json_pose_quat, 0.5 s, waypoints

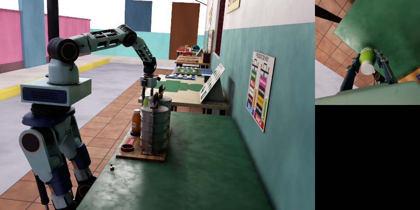R 322 589 72, -1 0 -100, 87 -49 -1, 48. Base. Camera 607 -1243 548, -11 96 -25, 99 13 5
{"arm": {"position": [0.322, 0.589, 0.072], "rotation": [0.001, -0.863, -0.504, 0.004], "gripper": 0.048}, "base": [0.000, 0.000, 0.000]}

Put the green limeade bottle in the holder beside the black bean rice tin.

{"arm": {"position": [0.318, 0.579, 0.109], "gripper": 0.038}}
